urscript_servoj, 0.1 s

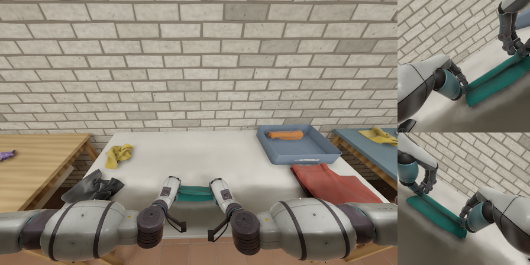R joints 73 52 -103 135 -22 -75 96, 521 -73 878, 46 10 -88, 87 17 47, 0, tips 22 52 151, 30 73 155, 6 69 153. L joints 67 53 -97 132 -21 -76 96, 544 107 862, 46 -5 -89, -88 8 -46, 0, tips 22 -52 151, 30 -72 154, 6 -68 153. Torso joints 516. Base. Head 0 38. Camera 176 0 1501, 79 0 -62, 0 -100 0
servoj([1.2661, 0.9008, -1.8050, 2.3515, -0.3865, -1.3108, 1.6806]) # right
rq_move(255) # right
set_thumb([0.022, 0.052, 0.151]) # right
set_index([0.030, 0.073, 0.155]) # right
set_middle([0.006, 0.069, 0.153]) # right
servoj([1.1748, 0.9252, -1.6969, 2.3009, -0.3746, -1.3269, 1.6765]) # left
rq_move(255) # left
set_thumb([0.022, -0.052, 0.151]) # left
set_index([0.030, -0.072, 0.154]) # left
set_middle([0.006, -0.068, 0.153]) # left
set_torso([0.516])
set_base([0.000, 0.000, 0.0000])
set_head([-0.0009, 0.6628])

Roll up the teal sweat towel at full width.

servoj([1.1964, 0.8907, -1.8336, 2.3173, -0.5606, -1.3298, 1.7351]) # right
set_thumb([0.025, 0.078, 0.139]) # right
set_index([0.029, 0.052, 0.146]) # right
set_middle([0.006, 0.060, 0.149]) # right
servoj([1.1197, 0.9170, -1.7233, 2.2739, -0.5375, -1.3392, 1.7321]) # left
set_thumb([0.025, -0.077, 0.140]) # left
set_index([0.029, -0.051, 0.146]) # left
set_middle([0.006, -0.061, 0.150]) # left
